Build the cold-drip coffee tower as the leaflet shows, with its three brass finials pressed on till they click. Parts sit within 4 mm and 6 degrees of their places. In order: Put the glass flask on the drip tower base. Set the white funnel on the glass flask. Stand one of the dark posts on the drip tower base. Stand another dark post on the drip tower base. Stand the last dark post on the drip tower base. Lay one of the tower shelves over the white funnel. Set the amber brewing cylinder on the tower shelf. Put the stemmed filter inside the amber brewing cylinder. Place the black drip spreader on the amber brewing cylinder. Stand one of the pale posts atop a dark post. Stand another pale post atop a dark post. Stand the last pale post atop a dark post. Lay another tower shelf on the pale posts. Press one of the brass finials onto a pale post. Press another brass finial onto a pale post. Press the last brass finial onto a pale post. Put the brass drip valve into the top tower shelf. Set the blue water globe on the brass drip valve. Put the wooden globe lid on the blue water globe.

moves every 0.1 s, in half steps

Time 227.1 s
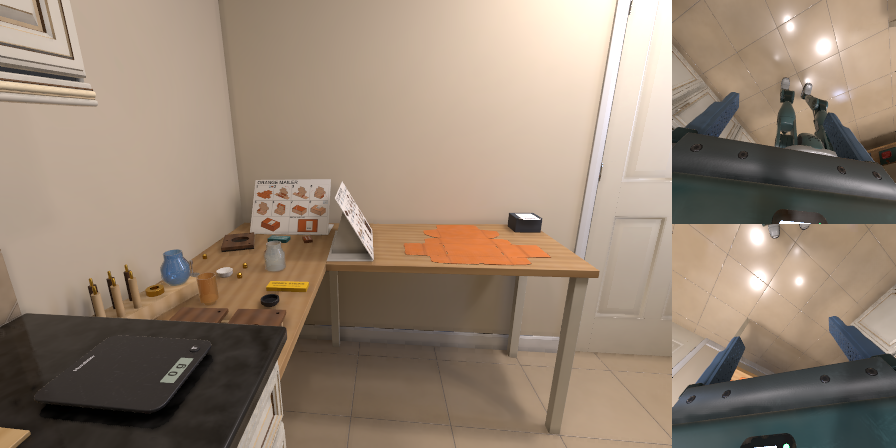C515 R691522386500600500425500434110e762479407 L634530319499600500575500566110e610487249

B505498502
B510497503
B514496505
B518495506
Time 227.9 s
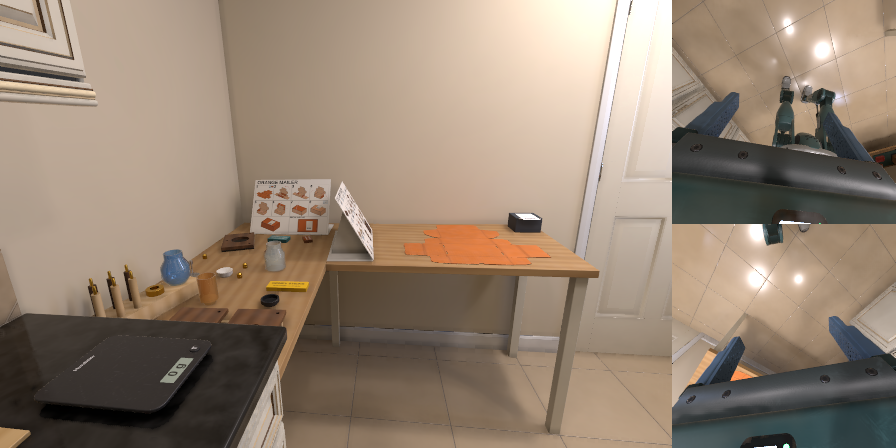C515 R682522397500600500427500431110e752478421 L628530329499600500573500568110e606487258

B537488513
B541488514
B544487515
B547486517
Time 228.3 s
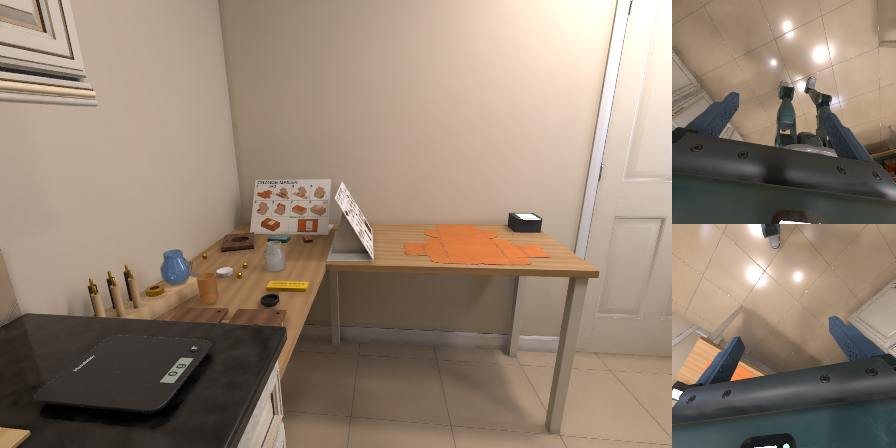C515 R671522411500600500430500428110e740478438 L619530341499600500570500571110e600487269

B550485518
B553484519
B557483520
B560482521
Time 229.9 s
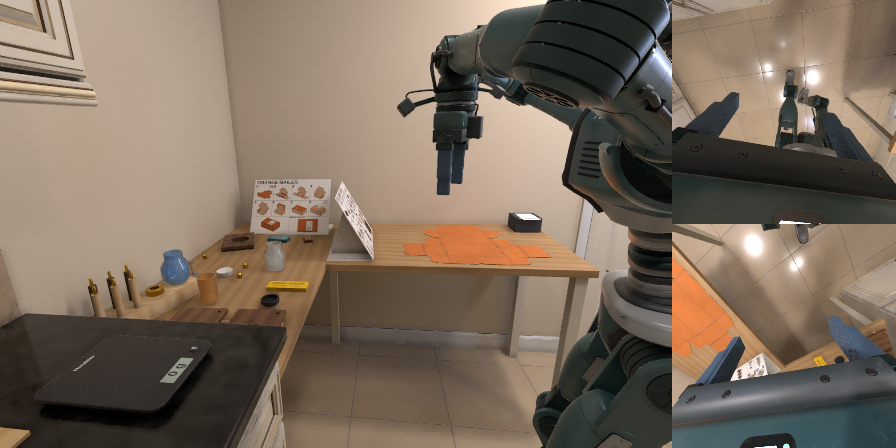C515 R581522487500600500452500412110e641478532 L550530406499600500549500587110e551487332

B576478527
B576478526
B576478526
B574478526
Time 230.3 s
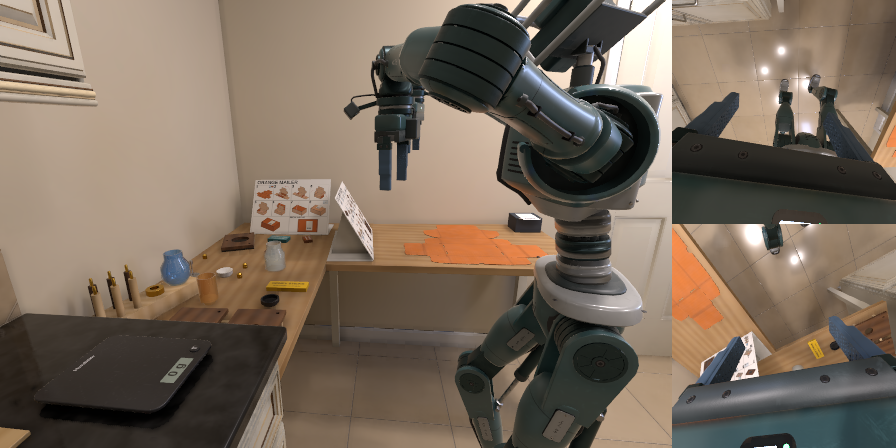C515 R552522505500600500459500409110e608478553 L527530421499600500542500591110e533487347

B573478526
B572478525
B571479525
B570479525
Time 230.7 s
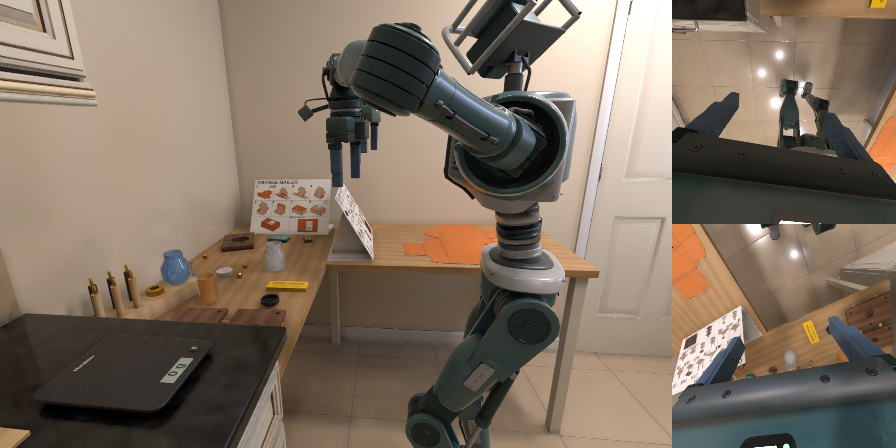C515 R523522519500600500466500406110e575478572 L504530434499600500535500594110e516487361

B568480524
B566480523
B564481522
B561482521
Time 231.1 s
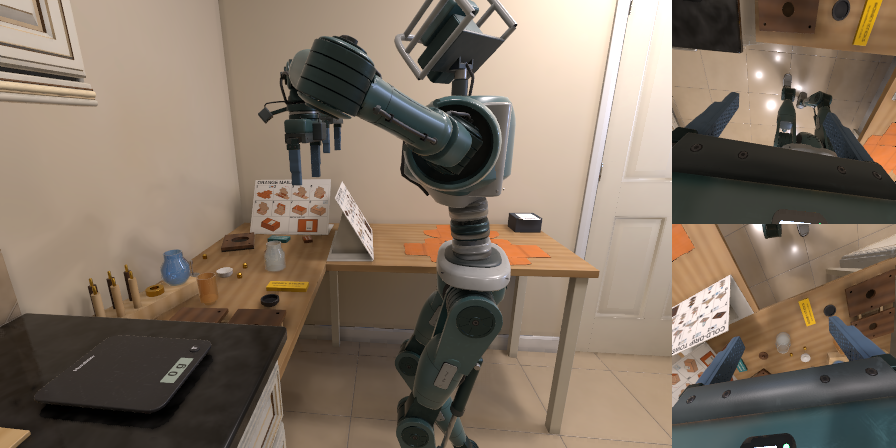C515 R495522531500600500472500404110e544478587 L482530444499600500529500596110e499487372

B559483520
B555483520
B553484519
B550485518
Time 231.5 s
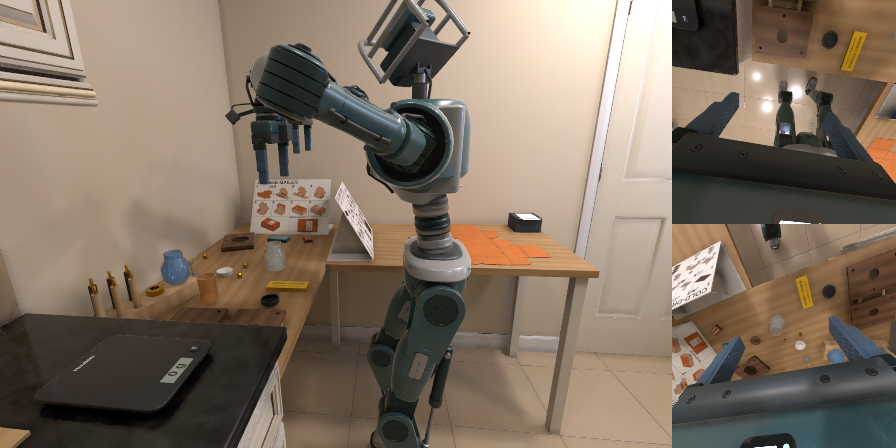C515 R471522539500600500478500403110e517478597 L464530452499600500523500597110e484487380

B547486516
B543487515
B539487514
B535489512
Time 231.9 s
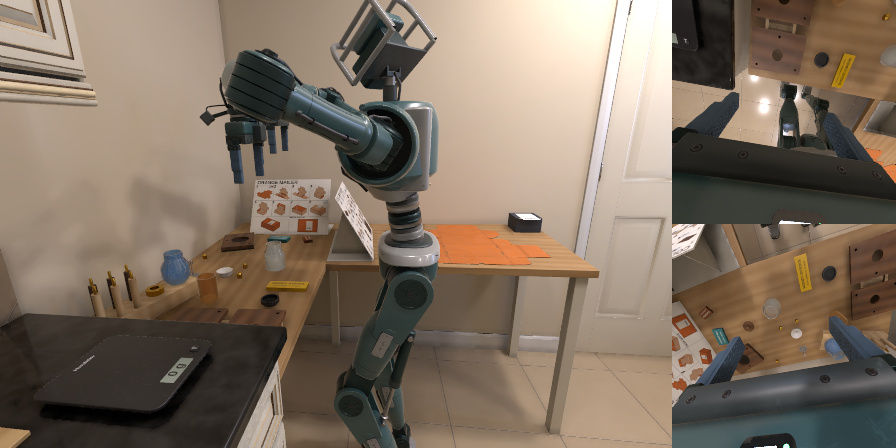C515 R452522544500600500482500402110e495478605 L448530457499600500519500598110e473487386

B532490511
B529491510
B525492509
L500500500 B521493507
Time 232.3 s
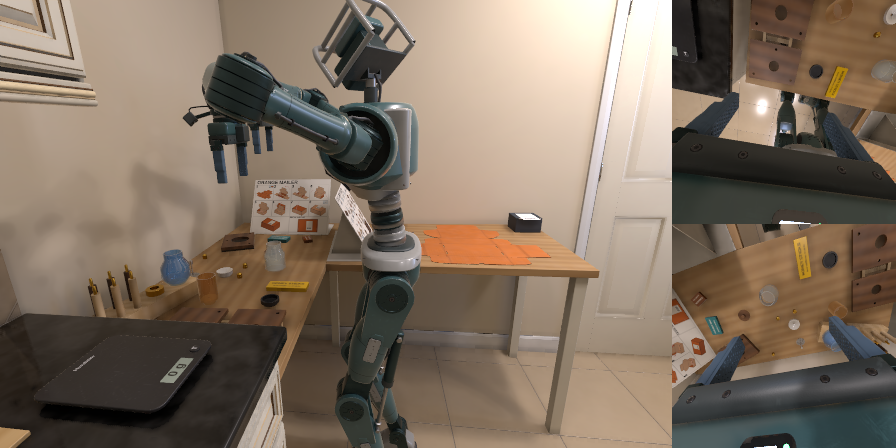C515 R439522547500600500485500401110e480478609 L438530460499600500516500599110e464487390

B517495506
B512496504
B508498503
B504499502
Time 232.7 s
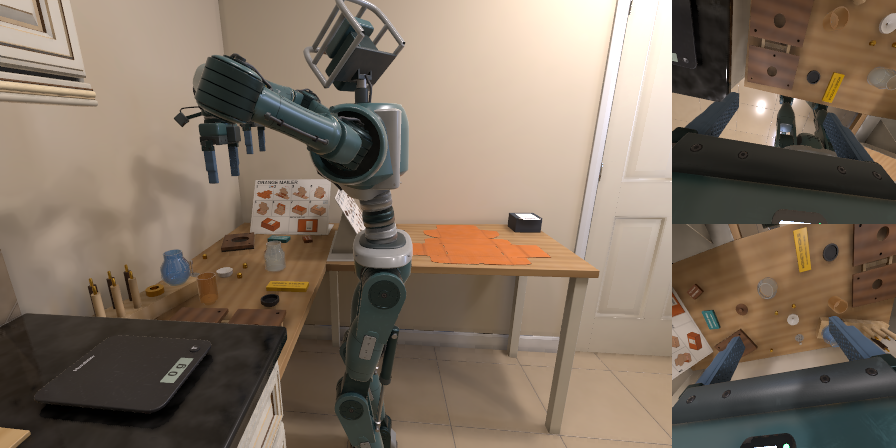C515 R433522549500600500486500401110e474478611 L433530461499600500514500599110e460487392

hold
hold
hold
hold
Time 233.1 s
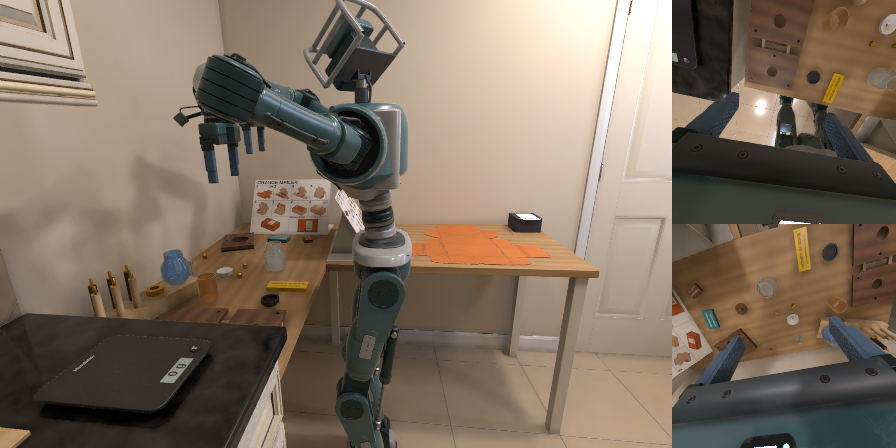C515 R433522548500600500486500401110e473478611 L433530461499600500514500599110e460487392

R500504500500500500472
R501522504501504504500
R501546510501510507500
R501572516501514513500
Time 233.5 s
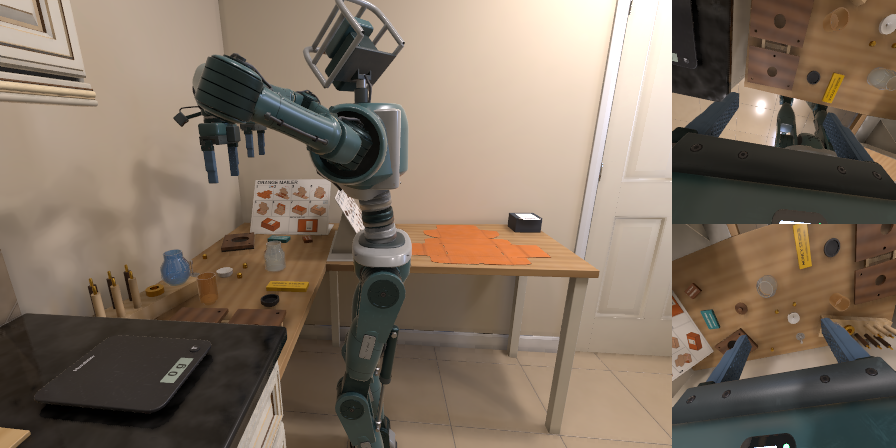C515 R434526549498600501483500401087e474480613 L433530461499600500514500599110e460487392

R501590518502518517500
R504600521504520518500e511530523
R504602521507520519500
R502604523507520519500
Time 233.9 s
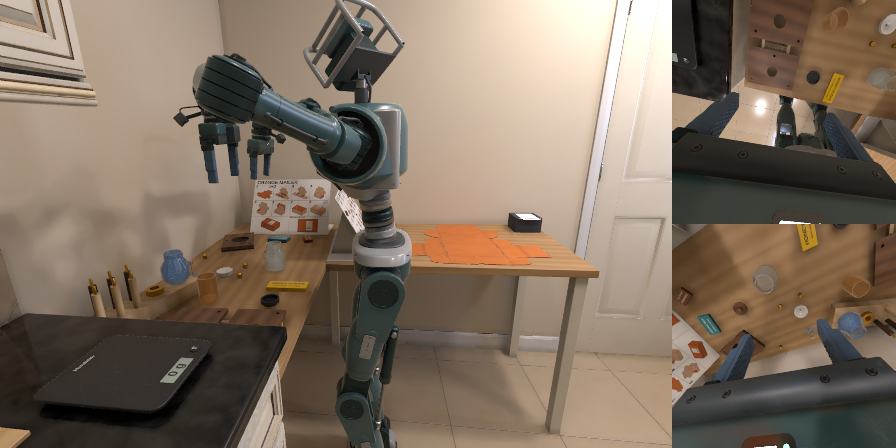C515 R434546553486599505470500404082e476487618 L433530461499600500514500599110e460487392

R502604523507522519500
R504604524507522519500
R504604524508520517500
R504604524508520517500e482544495
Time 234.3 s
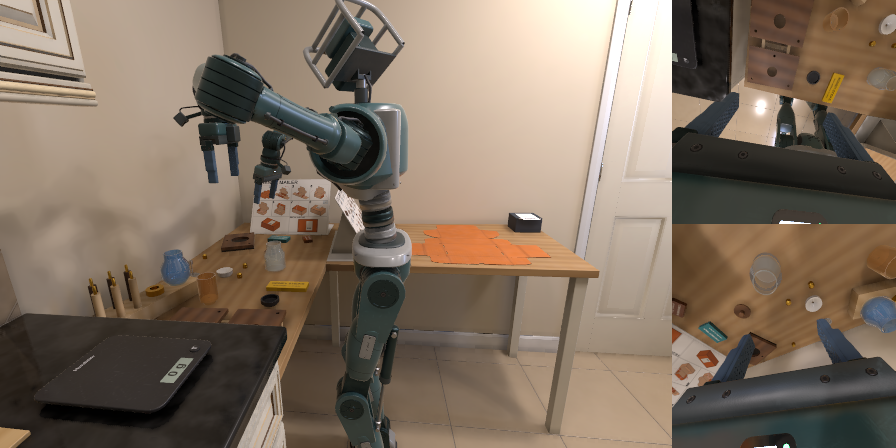C515 R435568558474596513456500410082e474496620 L433530461499600500514500599110e460487392

R504602524508520517500
R504602524509520519500
R504598524509520516500
R504590521510518513500
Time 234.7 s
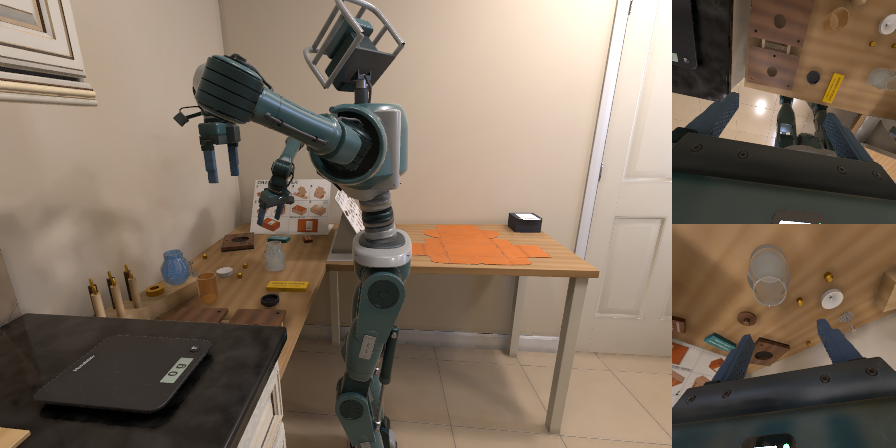C515 R436590563466591523444500417082e469508617 L433530461499600500514500599110e460487392

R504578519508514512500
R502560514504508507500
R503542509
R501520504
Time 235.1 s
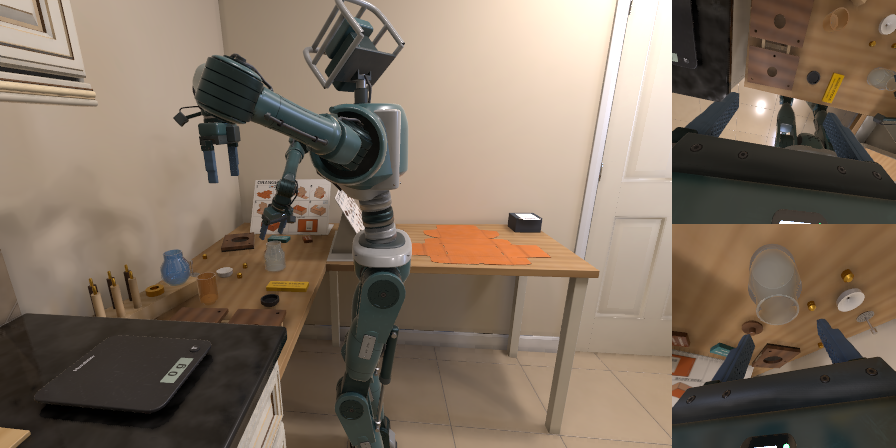C515 R437603566463588529438500421082e467516615 L433530461499600500514500599110e460487392

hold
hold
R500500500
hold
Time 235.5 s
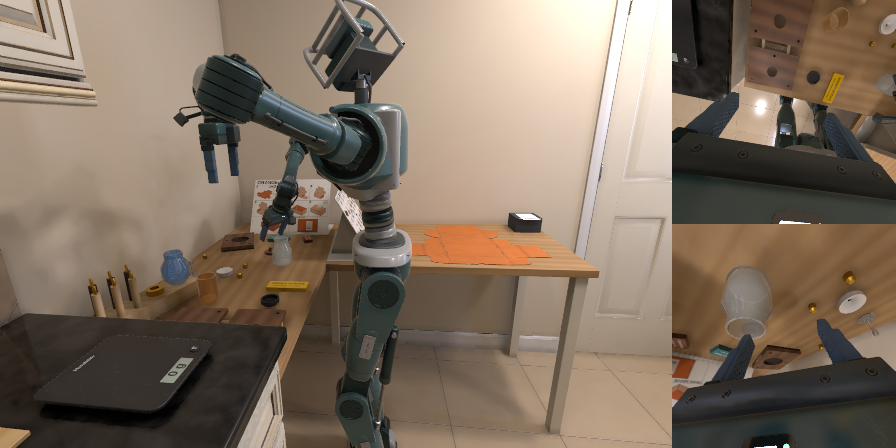C515 R437604566463588529438500421082e467517615 L433530461499600500514500599110e460487392

hold
R508488517
R517478539
R527478557501502501500
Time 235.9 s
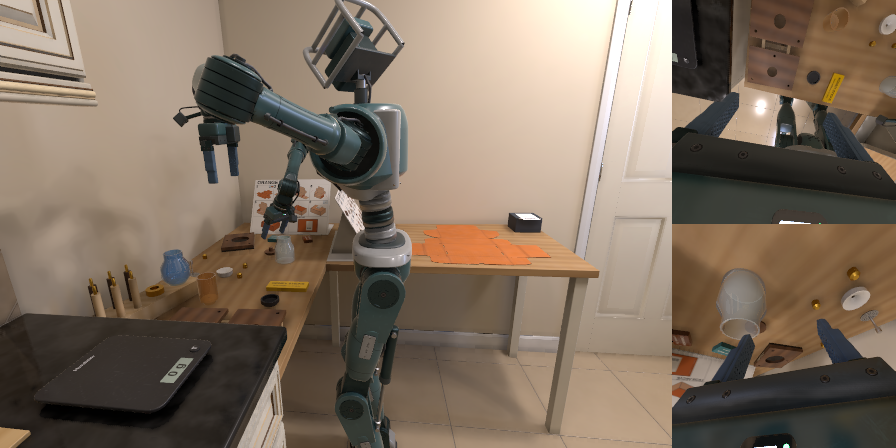C515 R439601570463588529438500421082e470515619 L433530461499600500514500599110e460487392

R529488563e566496553
R520506547e555512541
R511522526e526518516
R504520510
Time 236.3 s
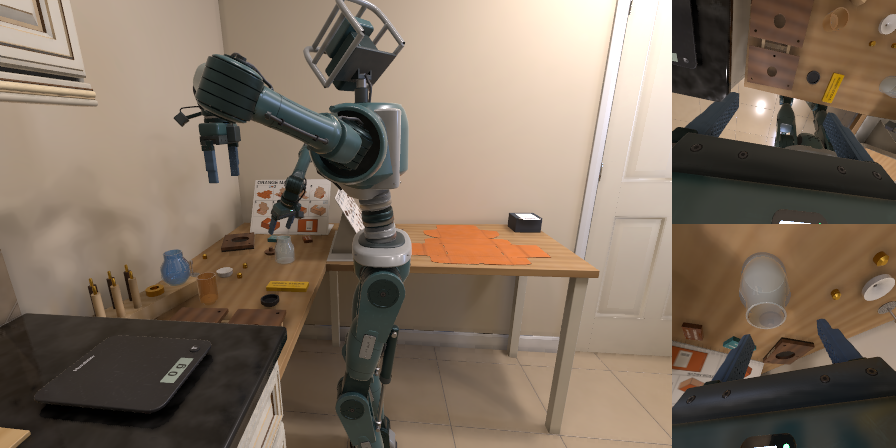C515 R443602580463588529438500422082e481516627 L433530461499600500514500599110e460487392

R501508501
hold
hold
R504500510
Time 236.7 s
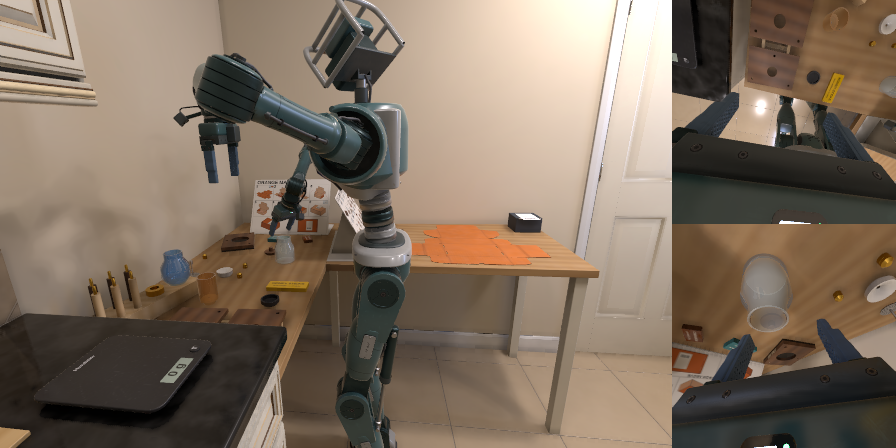C515 R443603580463588529438500422082e481517627 L433530461499600500514500599110e460486392

R508500520e526502516
R511500523e536510521
R511500520e533510518
R505500511
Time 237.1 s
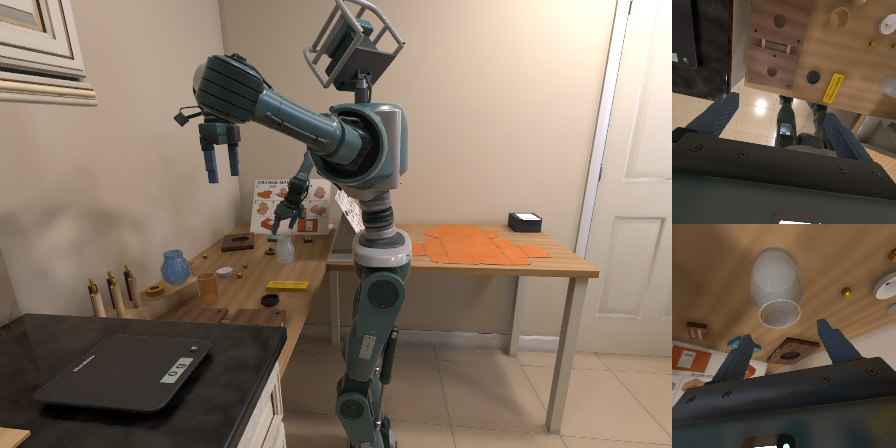C515 R445603584463588529438500422082e487518630 L433530461499600500514500599110e460487392

hold
hold
hold
R500514500499500499500
R499530501
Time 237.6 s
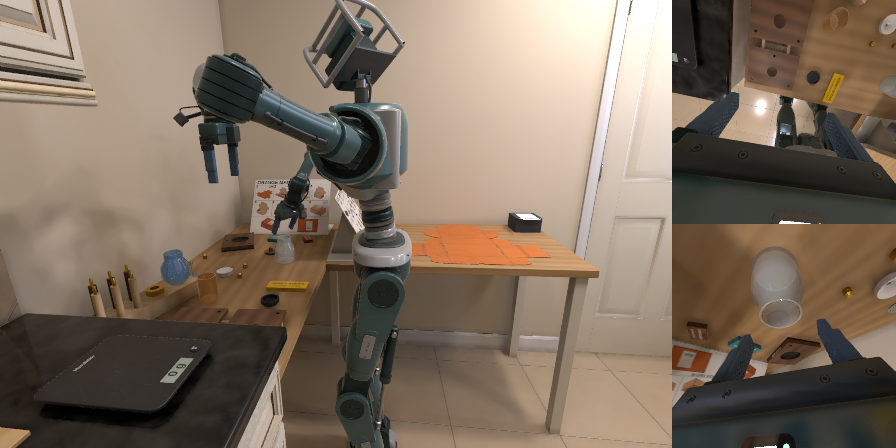C515 R445604584463588529438500422082e487518630 L433530461499600500514500599110e460486392

R499540501
R500542500
R500534500
R500524500
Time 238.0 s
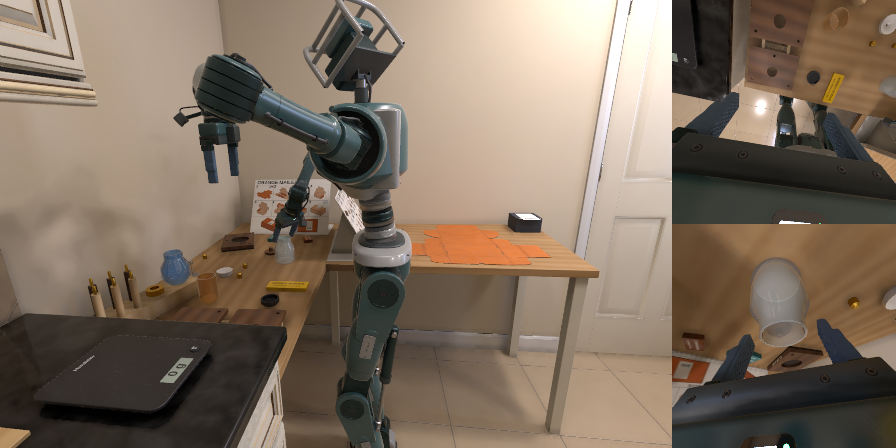C515 R445612585464588529438500422082e485522629 L433530461499600500514500599110e460486392

R500512500
hold
R500500500
R500500500500500500493
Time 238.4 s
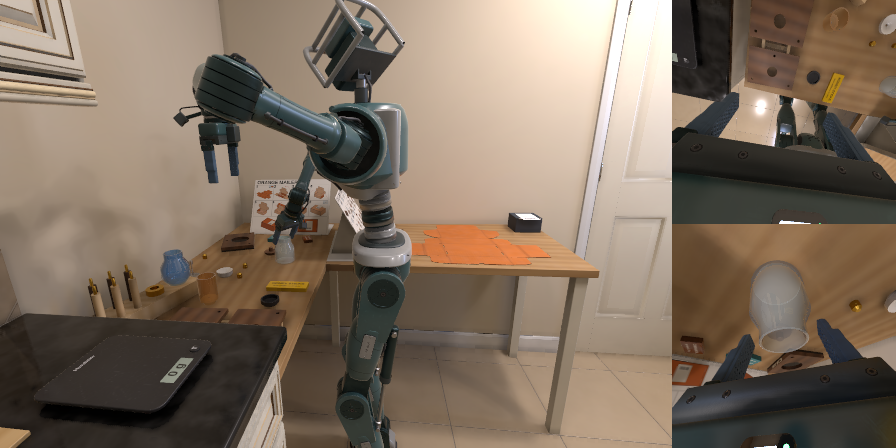C515 R445613585464588529438500422081e485523628 L433530461499600500514500599110e460486392

hold
R500500500500500500493
hold
R500500500500500500493
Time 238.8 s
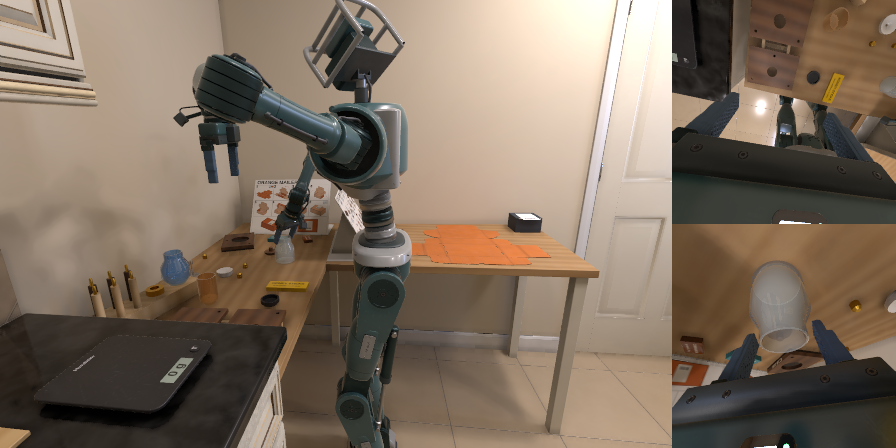C515 R445614585464589529438500422066e485523628 L433530461499600500514500599110e460486392

hold
R500500500500500500493
hold
R500500500500500500493
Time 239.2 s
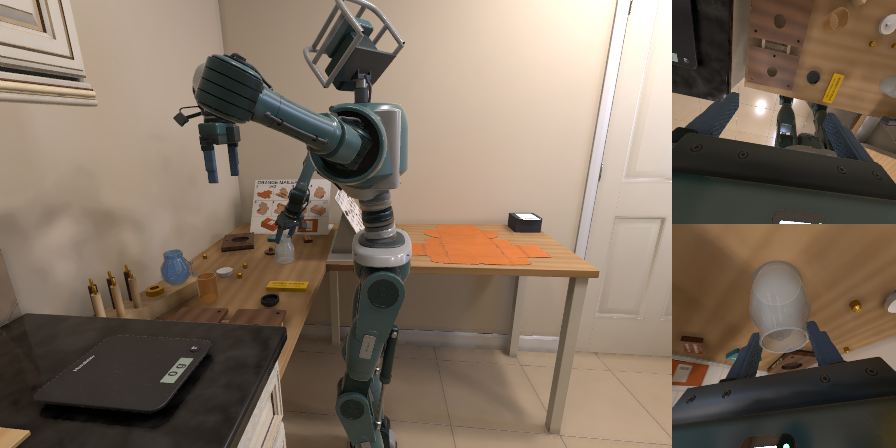C515 R445614585464589529438500422058e485523628 L433530461499600500514500599110e460486392

hold
hold
R500500500500500500504
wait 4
R500476500
R497448503
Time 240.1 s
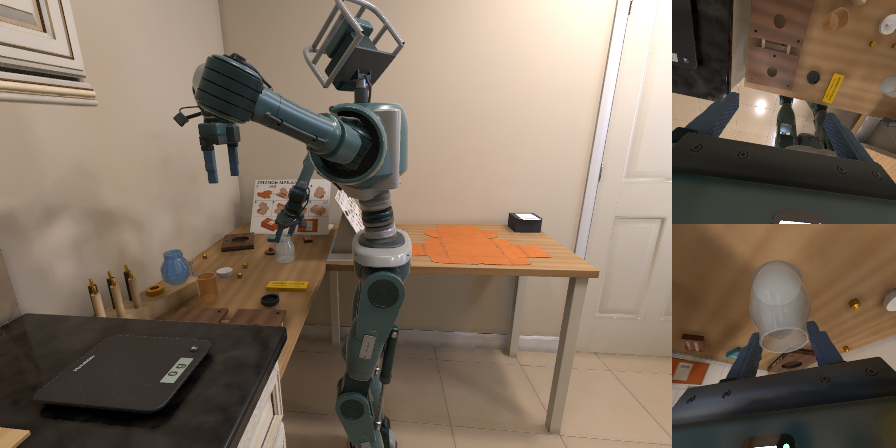C515 R445611585464589529438500422057e485523629 L433530461499600500514500599110e460486392

R481426518
R465422536
R443440556
R427464571
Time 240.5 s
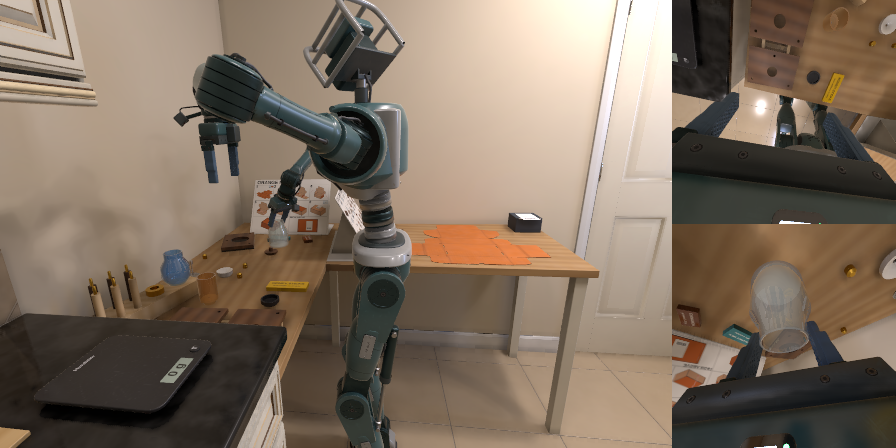C515 R436597593464589529438500422057e492514633 L433530461499600500514500599110e460486392

R417482581e513480507
R416488582e500484500
R418492583e489490494
R418492580e486492494
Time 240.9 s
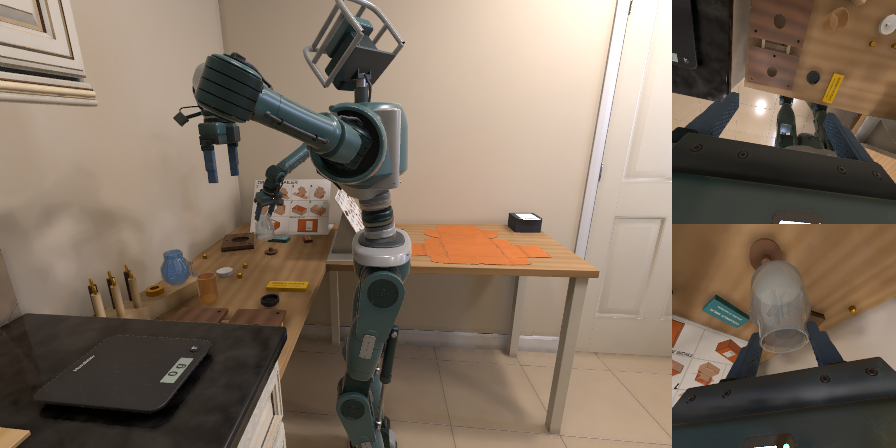C515 R419595611464589529438500422057e493511634 L433530461499600500514500599110e460486392

R417492581e476494489
R417492581
R417492581
R418494583500502500500
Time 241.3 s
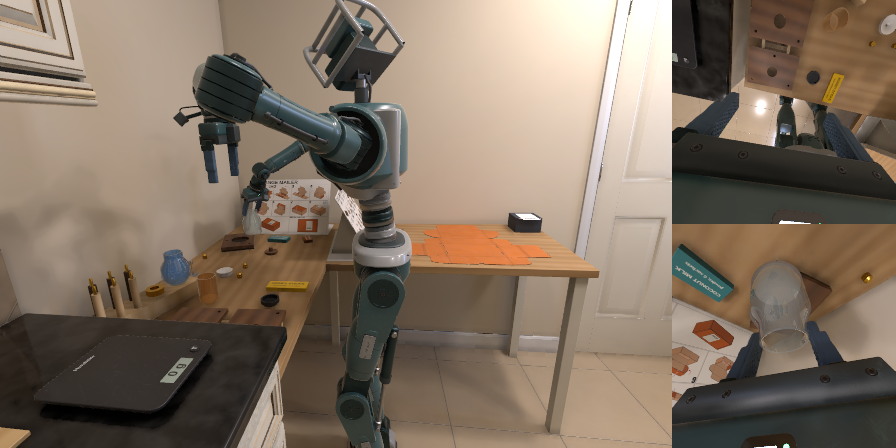C515 R402594628464589529438500422057e487510631 L433530461499600500514500599110e460486392

R420498581
R420504578
R427514571
R440526559
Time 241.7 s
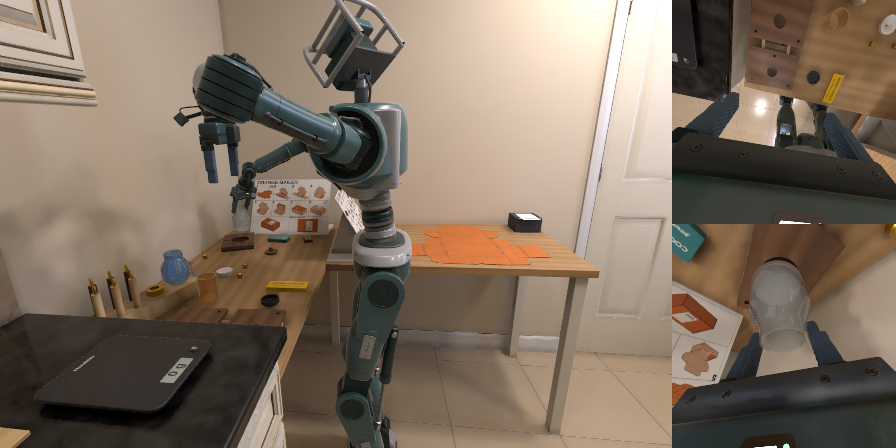C515 R386596644464589529437500422057e476515623 L433530461499600500514500599110e460486392

R462536539501500501500
R480536519
R494524505
hold
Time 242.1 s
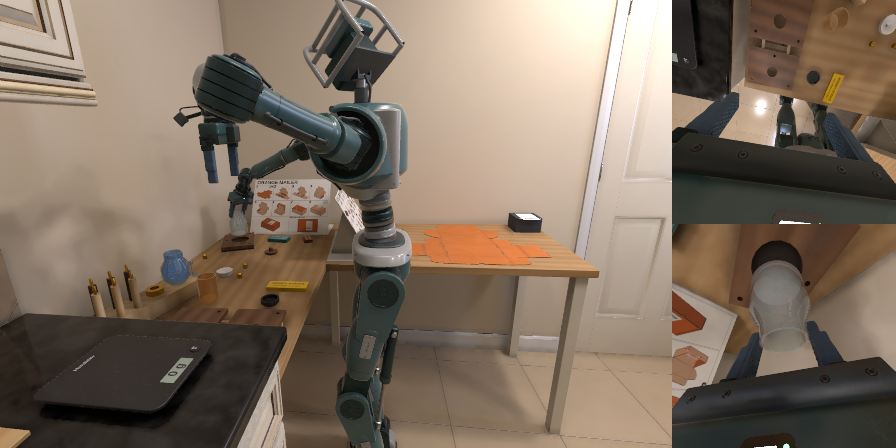C515 R382601648463588530437500422057e469523617 L433530461499600500514500599110e460486392

hold
hold
R500500500
R500504497
R502508496
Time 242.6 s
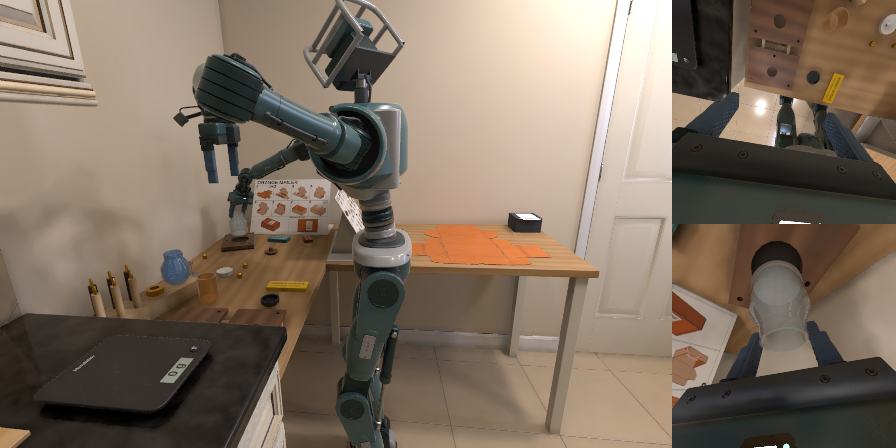C515 R382602647464588530437500422057e469523617 L433530461499600500514500599110e460486392

R502510496
R502508496
R502508496
R503508494
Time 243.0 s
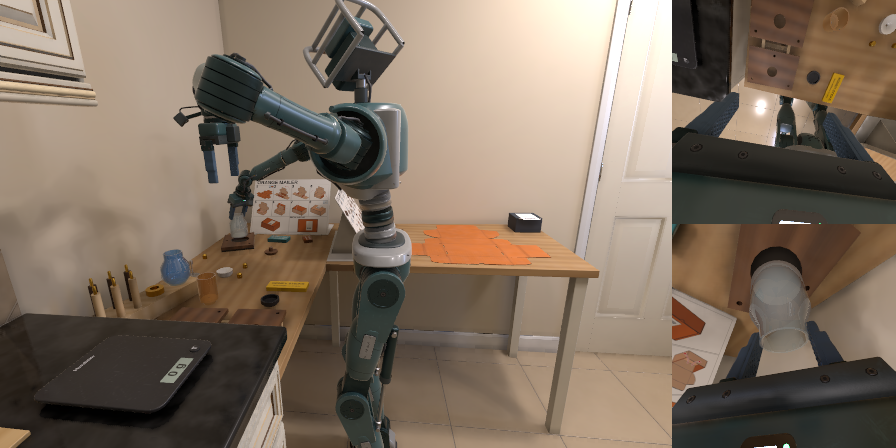C515 R382604647464588530437500422057e469524616 L433530461499600500514500599110e460486392

R502510493501500499500
R500508494
R502508496
R503508497
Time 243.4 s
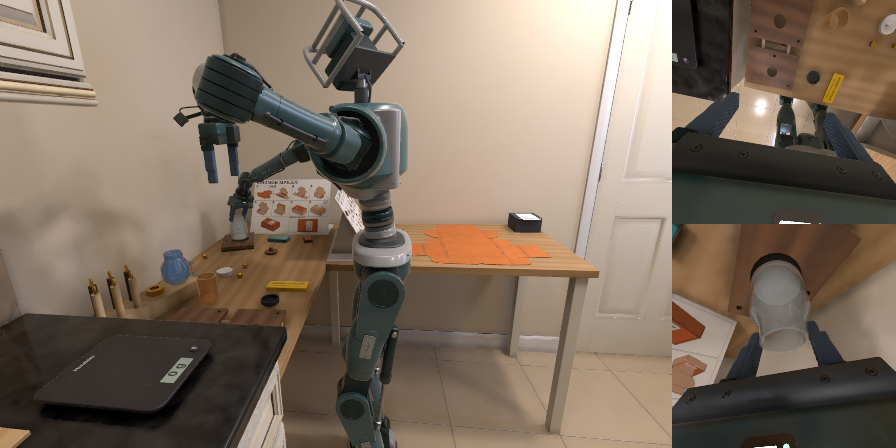C515 R382606645464588530437501422057e469525616 L433530461499600500514500599110e460486392

R501510499
R500510497
R499510499
R500508500
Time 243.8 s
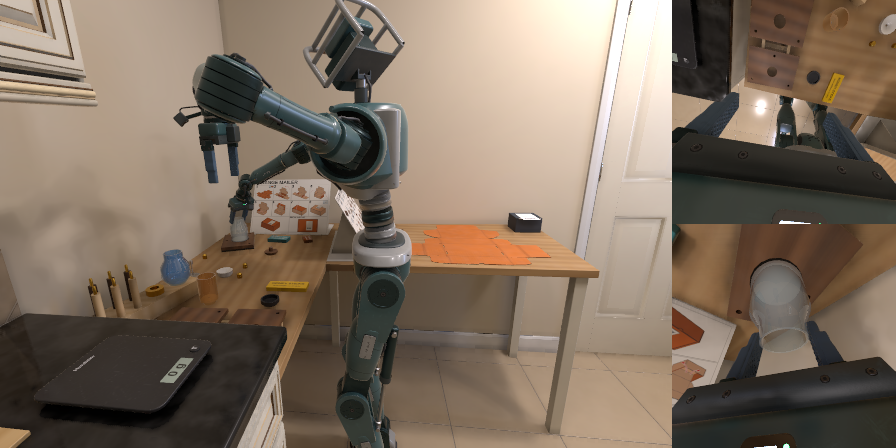C515 R383608645464588530437501422057e468526615 L433530461499600500514500599110e460486392

R500508500
R500510500
R500510500
R500510500
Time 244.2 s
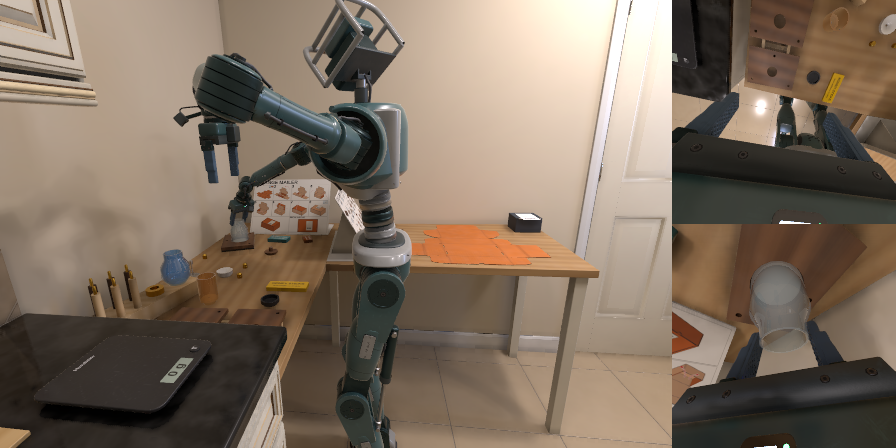C515 R383610645464588530437501422057e468528614 L433530461499600500514500599110e460486392

R500510500
R500510500
hold
hold
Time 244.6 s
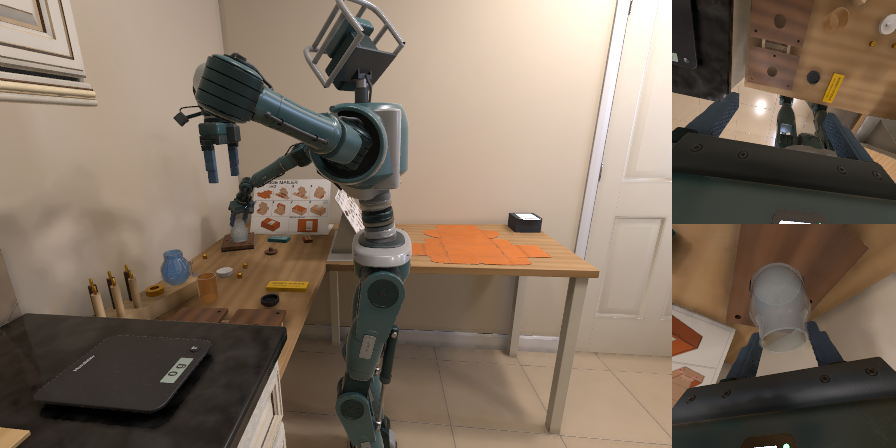C515 R383611645464588530437501422057e468529613 L433530461499600500514500599110e460486392

R500500500
hold
hold
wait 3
R501502499499500499526
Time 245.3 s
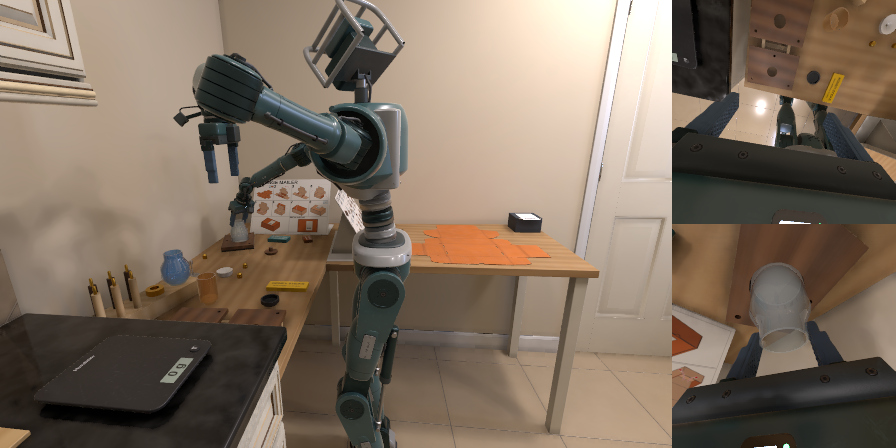C515 R382611645464588530437501422057e468528614 L433530461499600500514500599110e460486392

hold
hold
hold
hold
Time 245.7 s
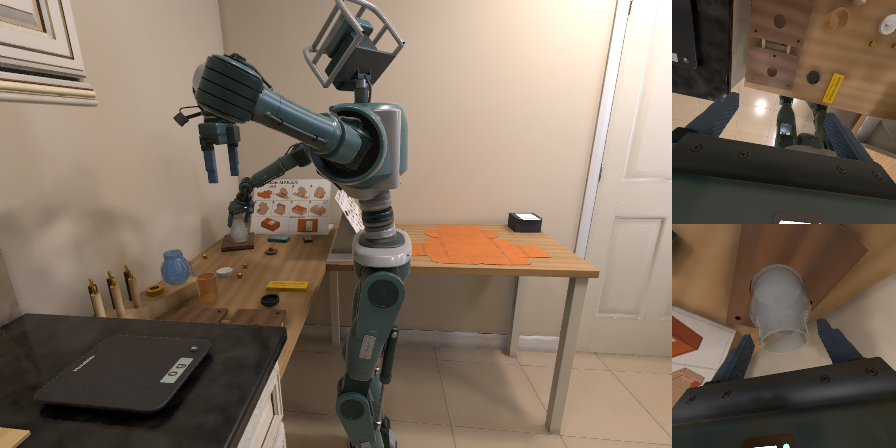C515 R383612645464589530437501422083e468529613 L433530461499600500514500599110e460486392

hold
R500486500
R500464500
R500440492500500500495
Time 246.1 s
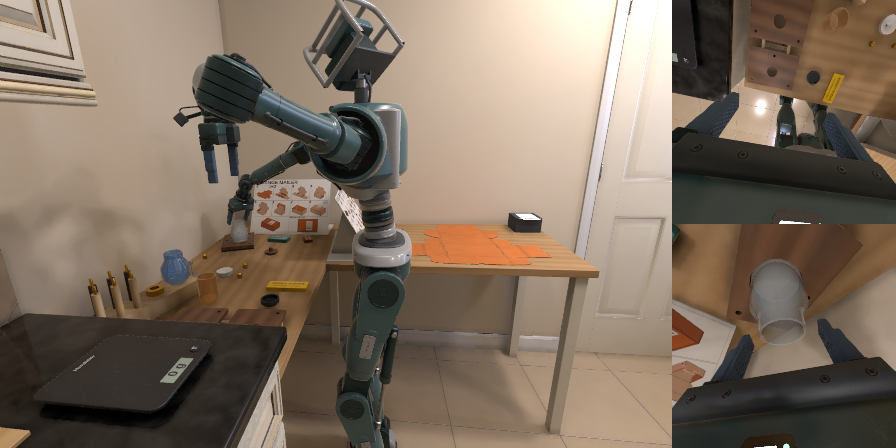C515 R383607645464589530437501422083e468526615 L433530461499600500514500599110e460486392

R505424473
R506434445
R508468415
R510502394
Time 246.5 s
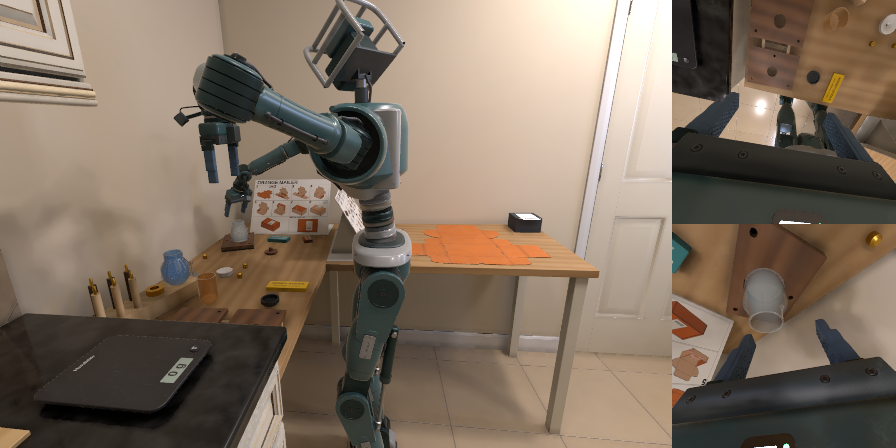C515 R384597632464589530437501422078e472516620 L433530461499600500514500599110e460486392

R512518390
R512524390
R512526390500500500500
R510526391
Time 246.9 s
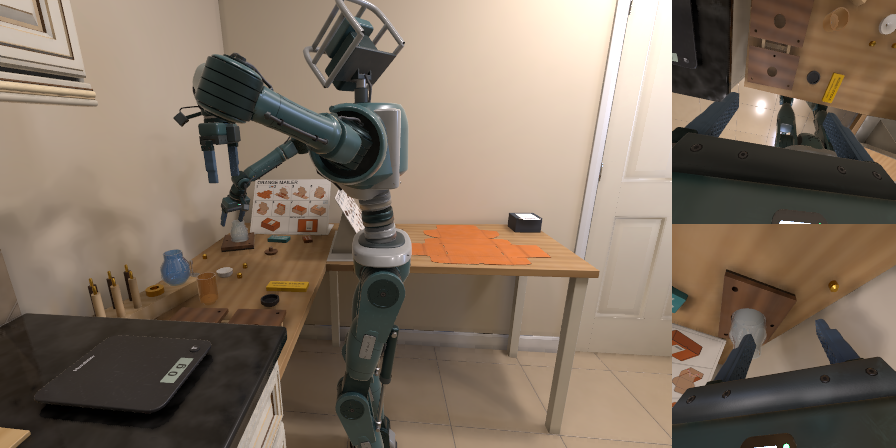C515 R386601609464588530437501422078e468516617 L433530461499600500514500599110e460486392

R510528391
R512528390e462510456
R510526389
R510524391
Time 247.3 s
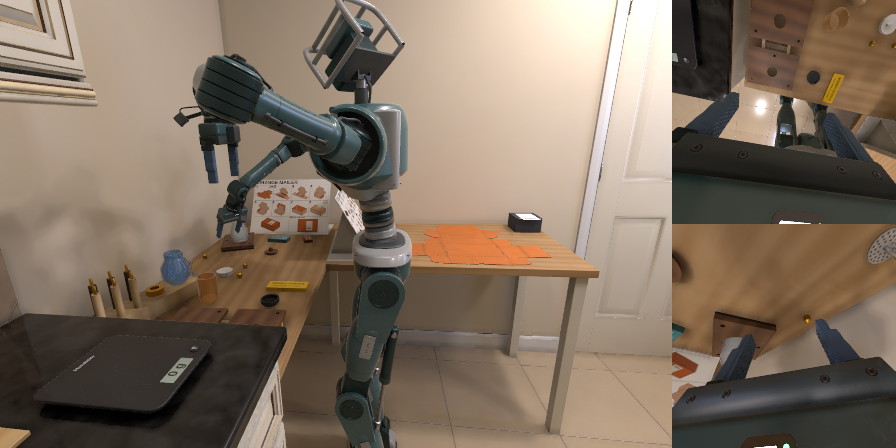C515 R388607586464588530437501422078e461518608 L433530461499600500514500599110e460487392

R512526393
R510530391
R510534394
R510540403
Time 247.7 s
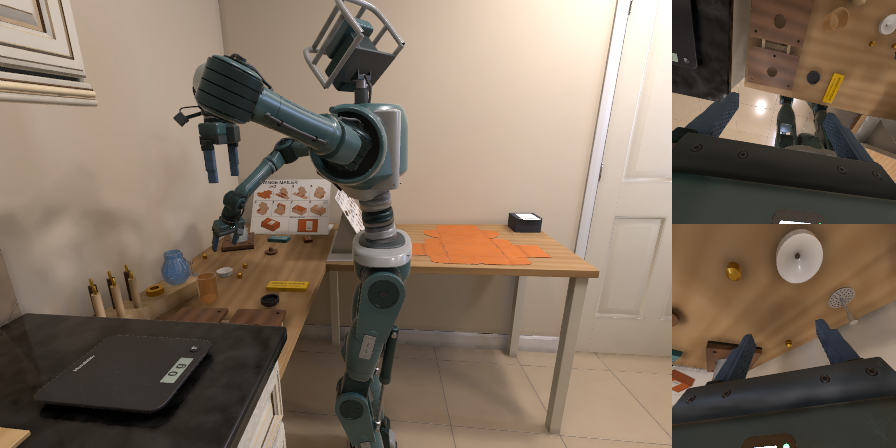C515 R391613563464589529437500422078e454523596 L433530461499600500514500599110e460487392

R508546418
R504546444
R502544468
R502532487
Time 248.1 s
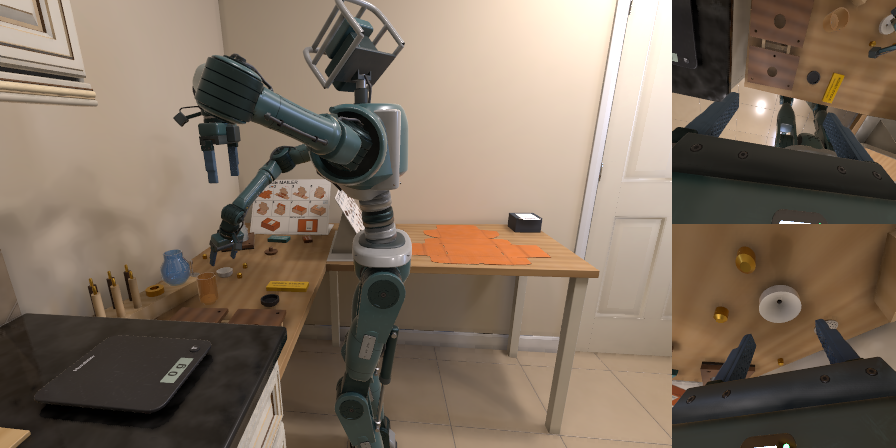C515 R392622553464589530437500422078e451530585 L433530461499600500514500599110e460487392

hold
hold
hold
hold
R499522501
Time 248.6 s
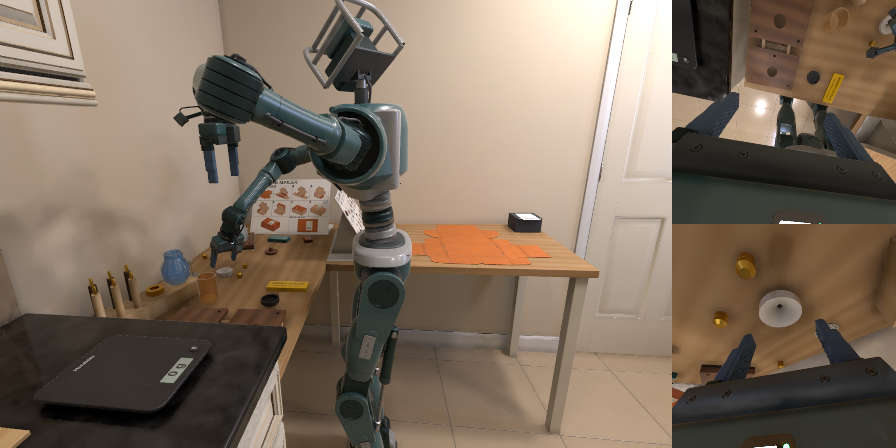C515 R392623553464589529437500422078e451532584 L433530461499600500514500599110e460487392

R499544501
R501552501
R499540501
R500522500500498503500
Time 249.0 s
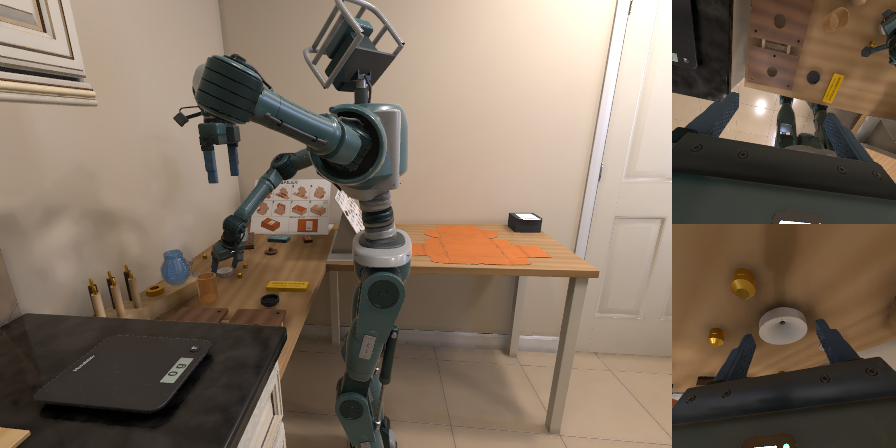C515 R392632553464589529437500422078e452538581 L433530461499600500514500599110e460487392

hold
R501502501500500500500
hold
hold
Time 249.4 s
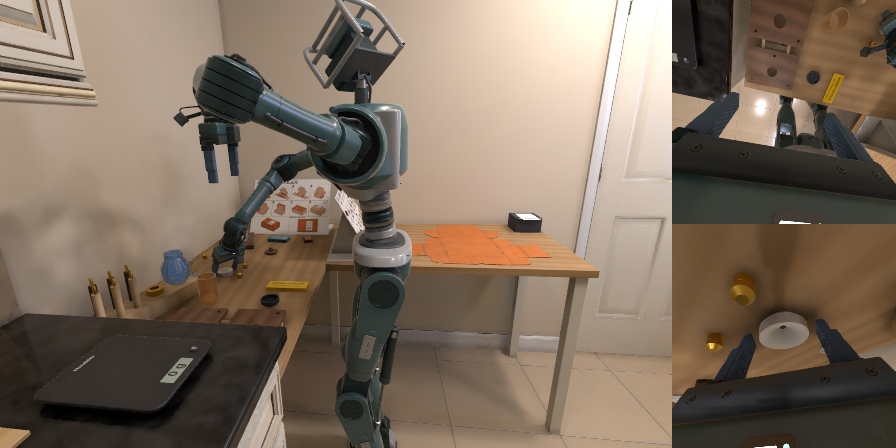C515 R392633553463588529438500422078e452538581 L433530461499600500514500599110e460487392

R501500499500500500493
hold
hold
R499500501500500500493
